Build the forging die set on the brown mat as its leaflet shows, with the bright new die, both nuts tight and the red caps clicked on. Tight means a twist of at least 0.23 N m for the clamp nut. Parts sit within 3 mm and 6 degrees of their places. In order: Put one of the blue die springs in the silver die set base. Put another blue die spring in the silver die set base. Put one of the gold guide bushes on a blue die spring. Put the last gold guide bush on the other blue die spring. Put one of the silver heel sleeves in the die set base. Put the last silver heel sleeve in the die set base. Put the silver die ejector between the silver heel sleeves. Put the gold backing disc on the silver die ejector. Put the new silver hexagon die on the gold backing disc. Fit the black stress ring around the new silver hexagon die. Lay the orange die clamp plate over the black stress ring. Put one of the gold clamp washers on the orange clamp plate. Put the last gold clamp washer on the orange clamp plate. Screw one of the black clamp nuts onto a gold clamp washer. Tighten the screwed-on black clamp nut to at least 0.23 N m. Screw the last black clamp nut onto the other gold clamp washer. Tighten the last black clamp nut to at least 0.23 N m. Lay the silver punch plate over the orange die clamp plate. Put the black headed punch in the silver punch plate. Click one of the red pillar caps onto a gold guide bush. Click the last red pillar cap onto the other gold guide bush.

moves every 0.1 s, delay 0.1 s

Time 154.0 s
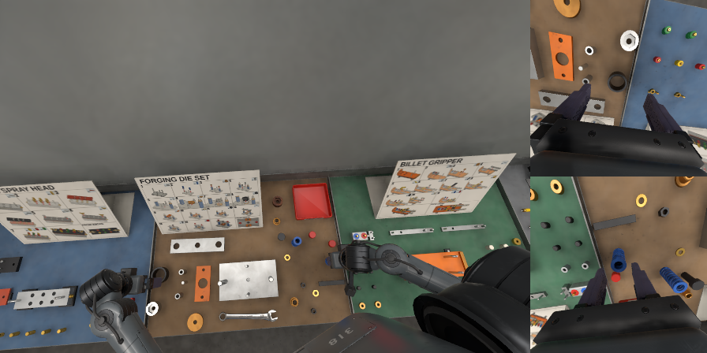C569 R564727256500600499400500494046e630624221 L399717239500600500400500497094e464653177 E471569

R499530500
R500526500
R500515500
hold
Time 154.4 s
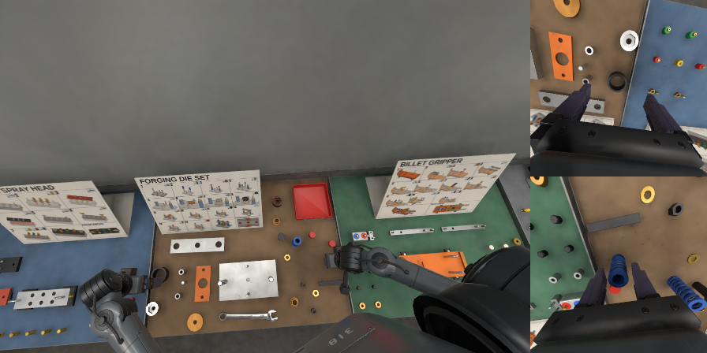C569 R564738256500600499400500494046e627628223 L399717239500600500400500497094e464653177 E471569

R500500500
hold
R500500500501500500460
R500500500501500500460
R500500500500500500460
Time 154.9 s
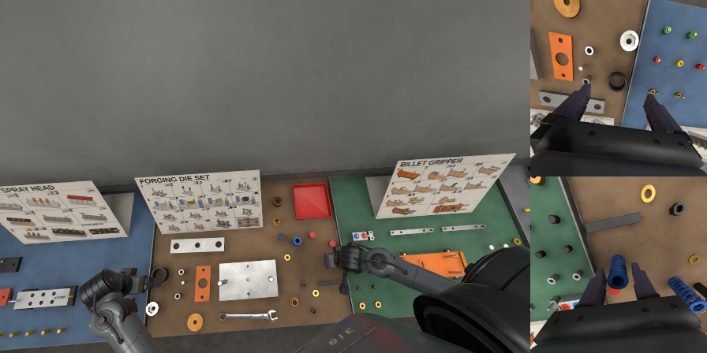C569 R564738256500600500400500494046e627628223 L399717239500600500400500497094e464653177 E471569

hold
R500500500500500500468
hold
hold
hold
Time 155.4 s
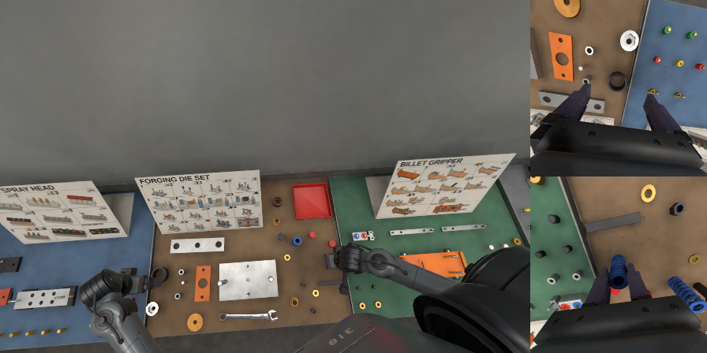C569 R564738256500600500400500494032e627628223 L399717239500600500400500497094e464653177 E471569

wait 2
R496484499e504495500
R490469497e506492496
R477464494e500498494
R464466491e491507495
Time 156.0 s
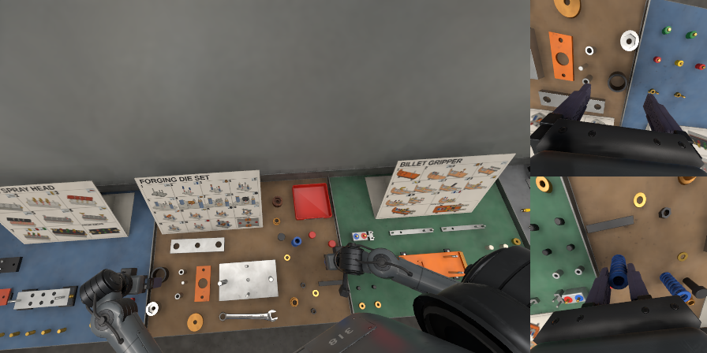C569 R560725253500600500400500494032e629623220 L400714239500600500400500497094e464650177 E471569

R456468490e486513500
R454471489e484517507
R454472488e481520513
R454471488e478521516
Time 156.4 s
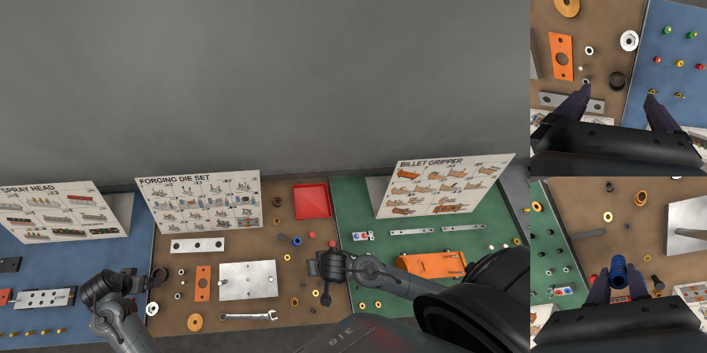C569 R540711249500600500400500494032e622630224 L399714239500600500400500497094e464650177 E471569

R454471489e473522515
R453472489e467523511
R452474487e462524508
R453477488e459522507
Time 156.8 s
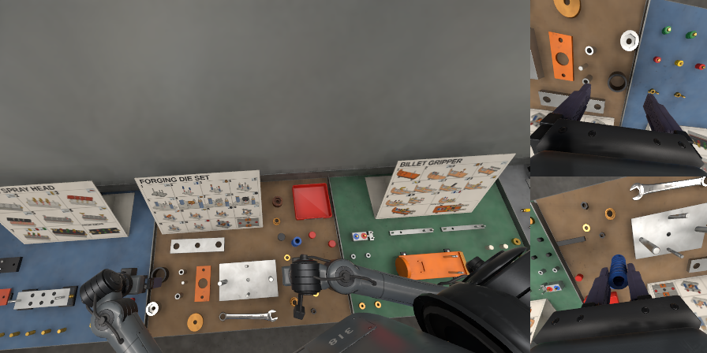C569 R519699244500600500400500494032e608640230 L399714239500600500400500497094e464650177 E471569

R460485490e462518505
R469492492e470512503
R483497495e483506502
Re495502500
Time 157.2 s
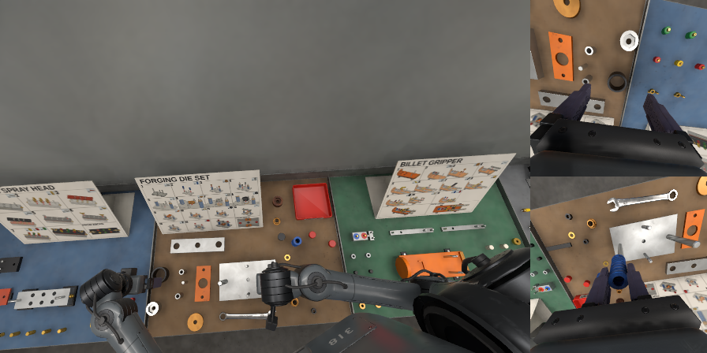C569 R506695240500600500400500494031e595646232 L399714239500600500400500497094e464650177 E471569

hold
R500499500 L500500500
hold
hold
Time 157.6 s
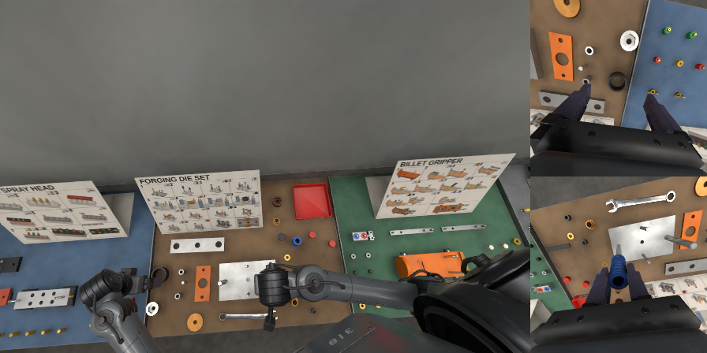C569 R506695240500600500400500494031e595646232 L399714239500600500400500497094e464650177 E471569

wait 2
R500506500
R500511501
R500513501
R500515500
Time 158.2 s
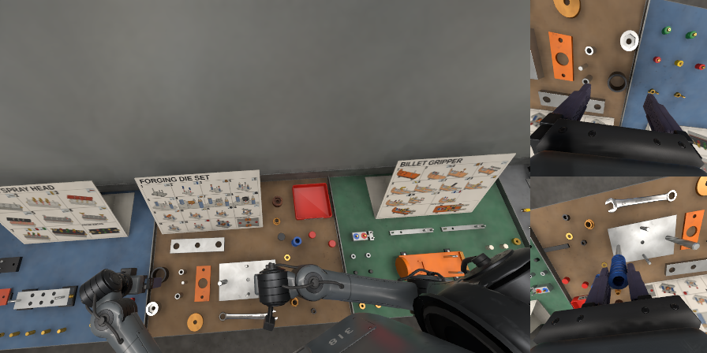C569 R506698241500600500400500494031e595646233 L399714239500600500400500497094e464650177 E471569

R500523500
R500530500
R500535500
R500536500
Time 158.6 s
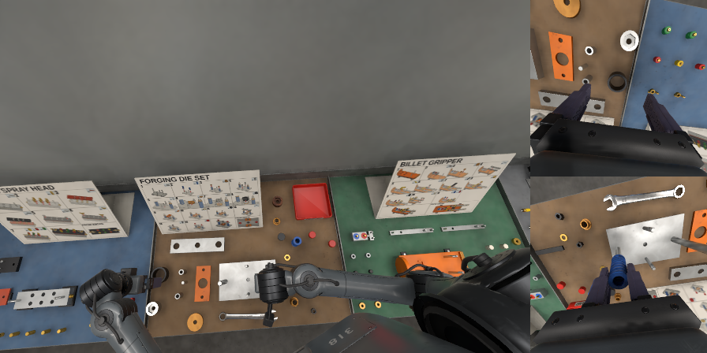C569 R506710241500600500400500494031e595646237 L399714239500600500400500497094e464650177 E471569

R500536500
R500535500
R500528500
R500519500
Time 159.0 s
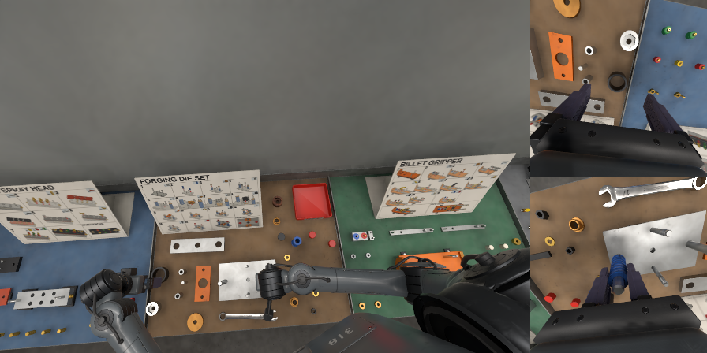C569 R506726241500600500400500494031e593647241 L399714239500600500400500497094e464650177 E471569

R500509500
R500502500
hold
hold
R500500500500500500515 L515503494500500500460
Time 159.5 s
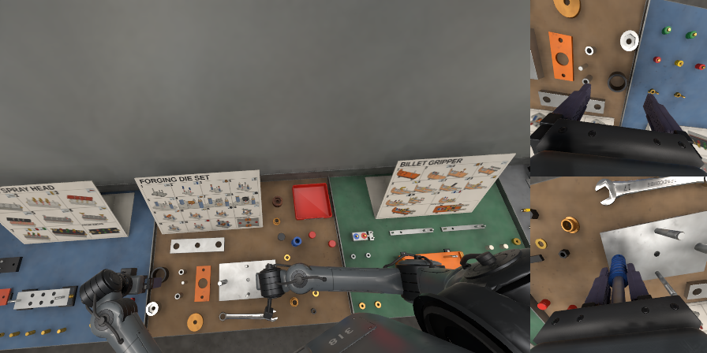C569 R506729241500600500400500494031e592647241 L399714239500600500400500497094e464650177 E471569

L530505488500500500460
L543508483500500500460
L546508483
L550509482
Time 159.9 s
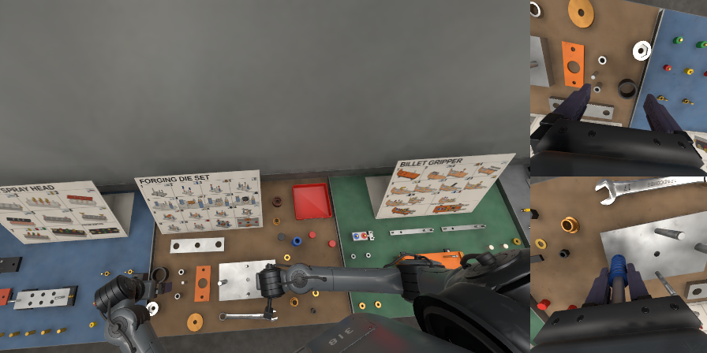C569 R505729241500600500400500494040e592647242 L413717234500600500400500497089e474648164 E471569

R500498500 L550509484500499499460
R500486500 L550509486500499499470
R500476503 L550508487
R502478518 L552509487500500500500
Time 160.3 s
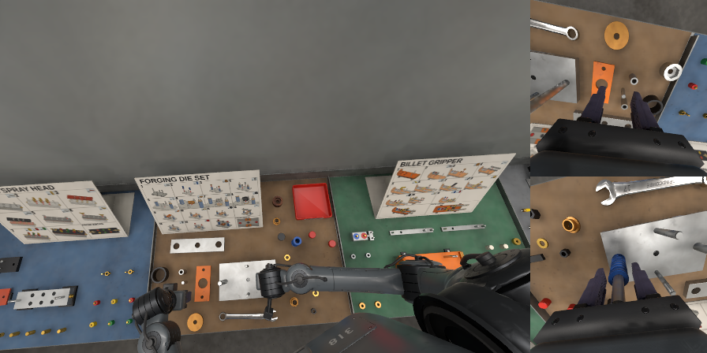C569 R506725241500600500400500494046e594647240 L435720226500600500400500496037e476642147 E471569

R504486535 L552509489
R509494543 L552509491
R515501543 L552509492
R523504540 L553509493500499499500
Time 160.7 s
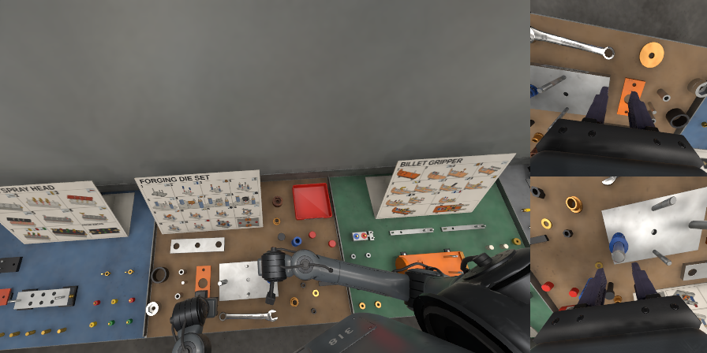C569 R509720256500600500400500494046e594647233 L458724221500600500400500496037e464638137 E471569

R530504537 L553508494e481502503
R537504529 L554508495e486506511
R539504523 L553509495500500500500e490509516
R535503515 L553509497
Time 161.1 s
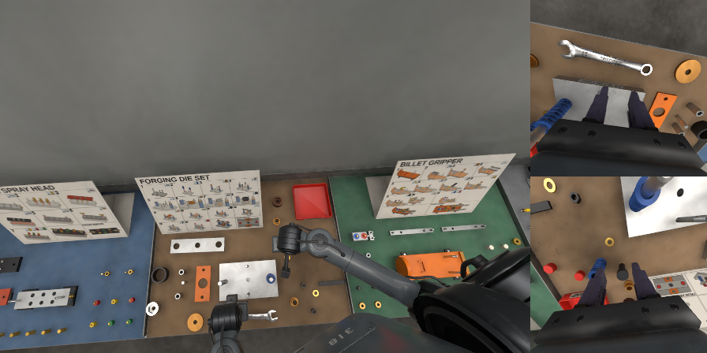C569 R523722270500600500400500494046e598644225 L482728219500600500400500495037e457641141 E471569

R526501509500500500500 L553509499
R514500504 L553508500
R504500501 L553508501
L553508503500499500500
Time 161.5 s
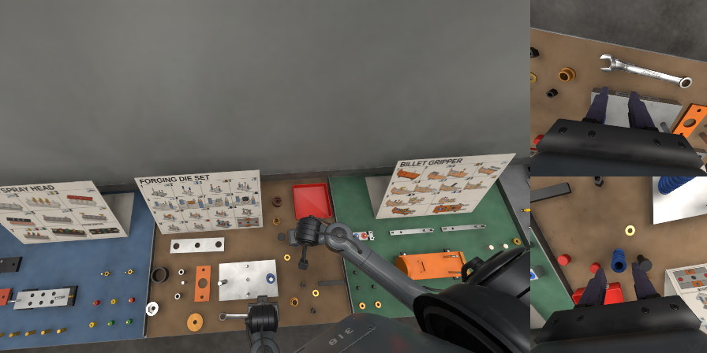C569 R532722273500600500400500494046e599643221 L505732218500600500400500495037e462646152 E471569

L551508504
L543506504
L531504503
L516502502
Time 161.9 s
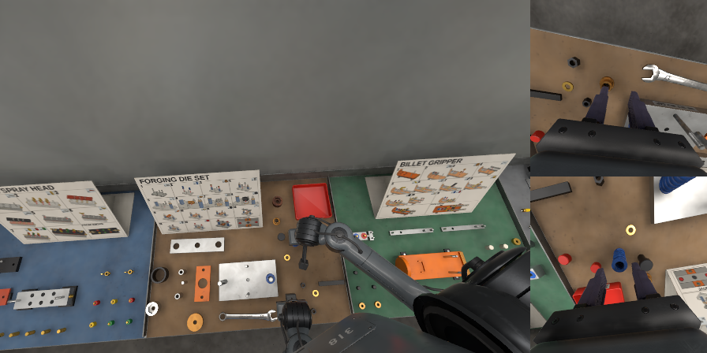C569 R532722273500600500400500494046e600643221 L525735219499600500400499494037e474647161 E471569

hold
L500500500
hold
R500502500
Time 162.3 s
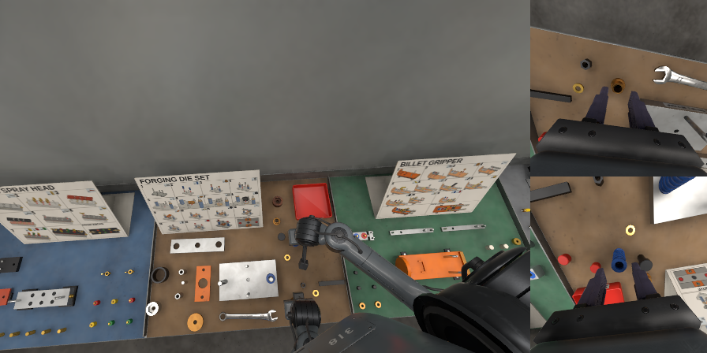C569 R532722273500600500400500494046e600643221 L528736219500600500400500494037e475647161 E471569

R499513500e504501514
R499525500
R500529501
R500526499
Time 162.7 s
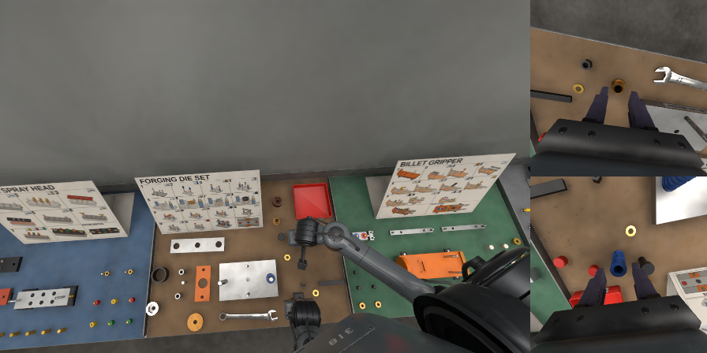C569 R532730273500600500400500494046e601643228 L528736220500600500400500494037e475647161 E471569

R500515499
R500505500
hold
hold
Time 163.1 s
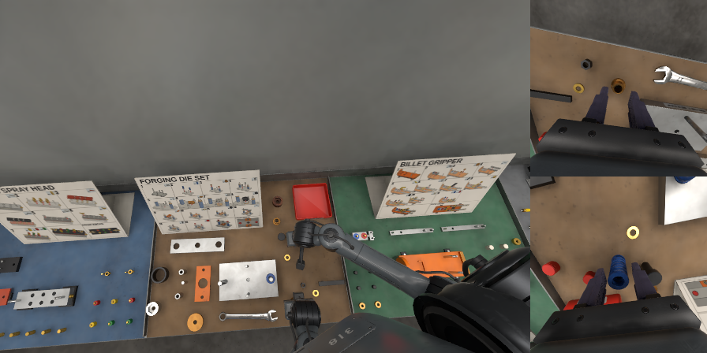C569 R532735273500600500400500494046e601644230 L528736219500600500400500494037e475647161 E471569

R500499500500500500460
R500500500500500500460
R500500500500500500460
hold
R500500500500500500460
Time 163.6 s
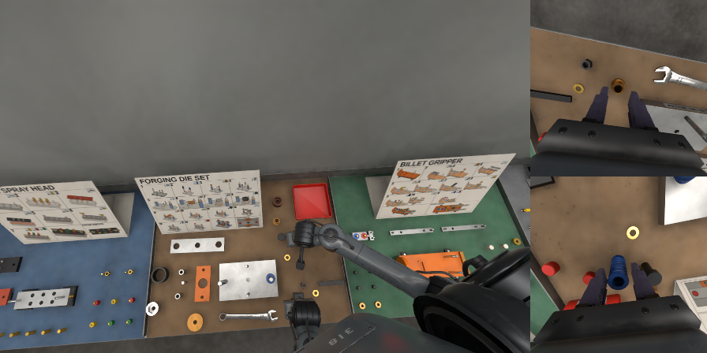C569 R532735273500600500400500494031e601644230 L528736219500600500400500494037e475647161 E471569

R500500500500500500469
hold
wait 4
R497486498
R493473496
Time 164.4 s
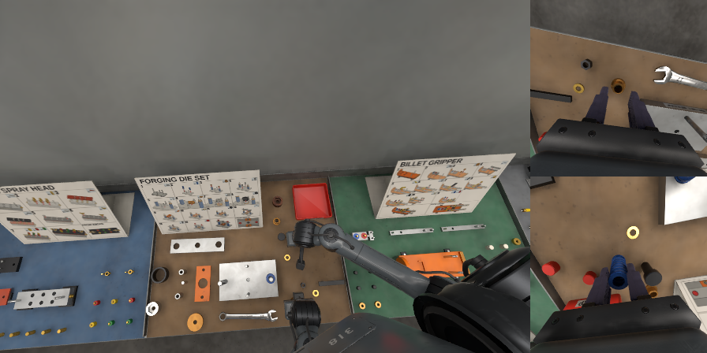C569 R532735273500600500400500494031e601644229 L528736219500600500400500494037e475647161 E471569

R481469490
R469471484
R461474480
R459477479
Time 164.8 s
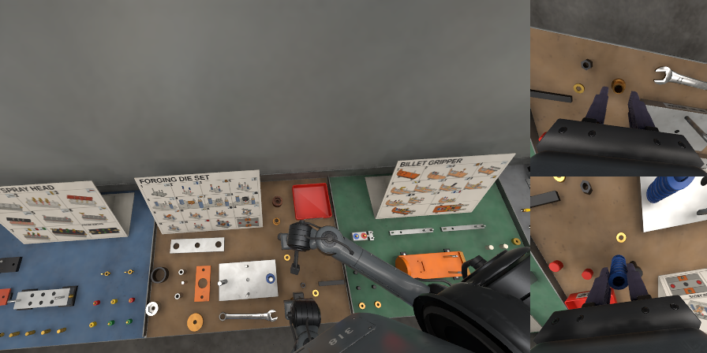C569 R522722268500600500400500494031e597645227 L528736219500600500400500494037e475647161 E471569

R459479479
R459479479
R459479479
R459479479
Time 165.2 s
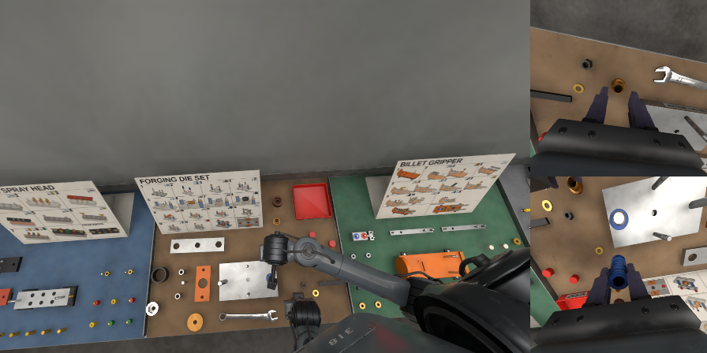C569 R504712259500600500400500494031e587648232 L528736219500600500400500494037e475647161 E471569

R460478479
R460478478
R460479478
R459479479
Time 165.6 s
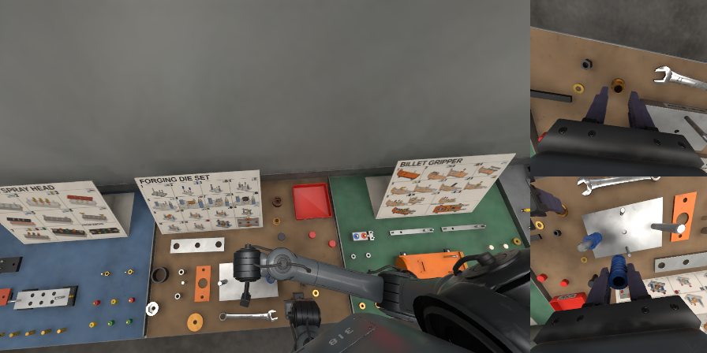C569 R486703249500600500400500494031e573650235 L528736219500600500400500494037e475647161 E471569

R459481479
R460484479
R467489482
R475495487
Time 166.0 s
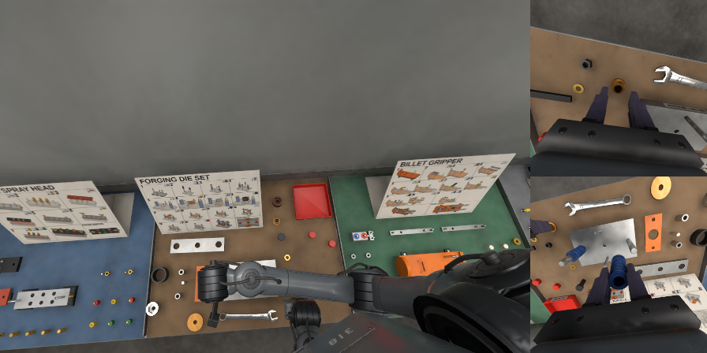C569 R468695240500600500400500494031e557650236 L528736219500600500400500494037e475647161 E471569

R487498493
R496499498 L500500500
hold
hold
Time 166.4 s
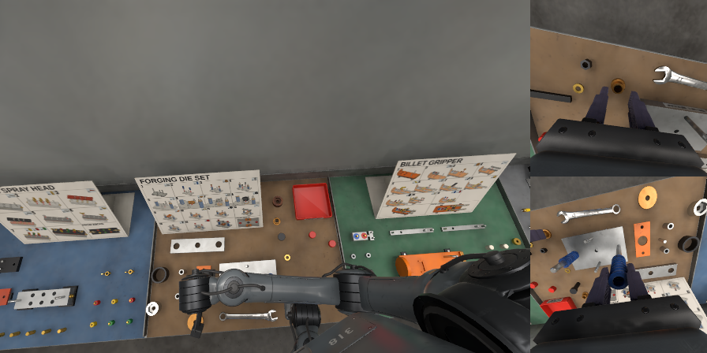C569 R463695238500600500400500494031e553649236 L528736219500600500400500494037e475647161 E471569

hold
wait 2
R500506500 L500511500
R500512500 L500521500
R501514500 L501522500
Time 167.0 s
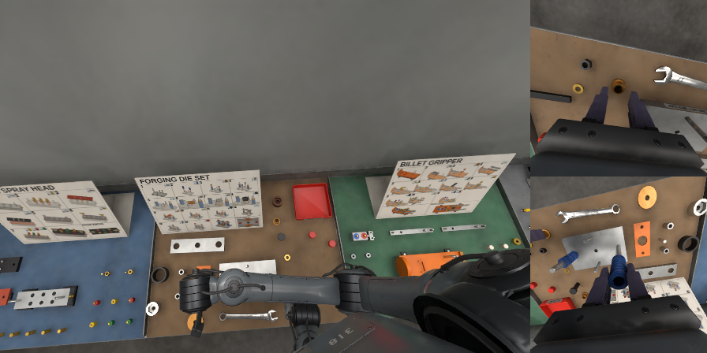C569 R463697238500600500400500494031e554649237 L528739219499600500400499494037e477647161 E471569

R500514500 L501519500
R500522500 L500512499
R500530500
R500535500
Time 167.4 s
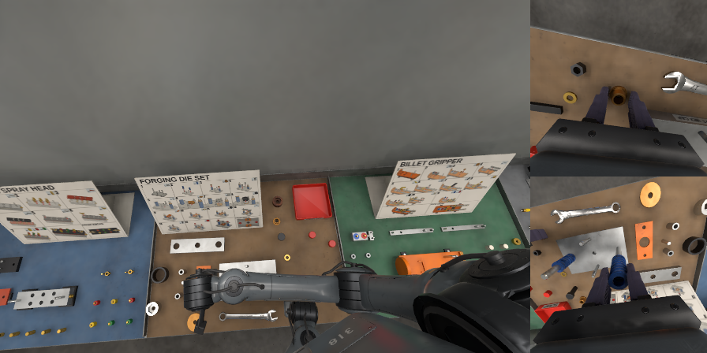C569 R463706238500600500400500494031e554649238 L528746219500600500400500494037e480646162 E471569

R500537500
R500536500e494498508
R500535500
R500528501
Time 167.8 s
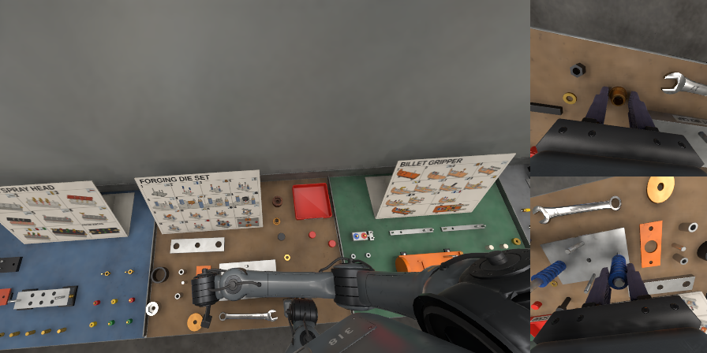C569 R463722238500600500400500494031e551648241 L528746219500600500400500494037e480646162 E471569

R500519500
R500509500
hold
R500501500
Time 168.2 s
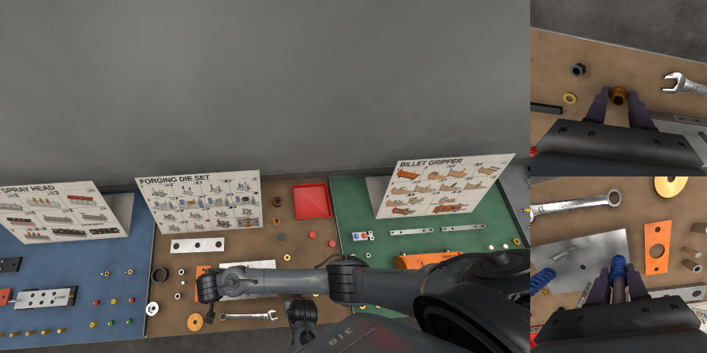C569 R463729238500600500400500494031e550648242 L528746219500600500400500494037e480646162 E471569

hold
R500501500500500500510 L500500500500500500463
hold
hold
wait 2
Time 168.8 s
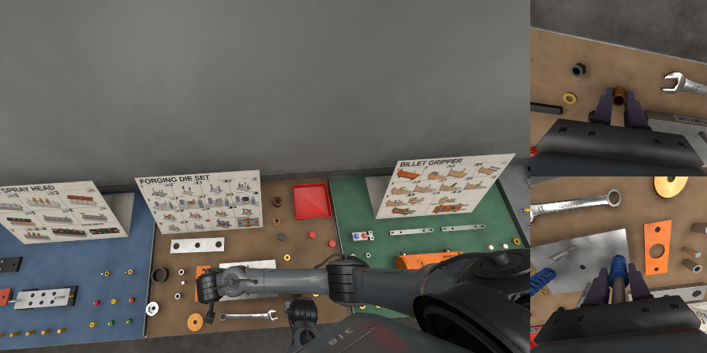C569 R463730238500600500400500494041e550648242 L528746219500600500400500494023e480646162 E471569

R500500500
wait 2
R500484501
R500470505 L500497501
R501476523 L497485502
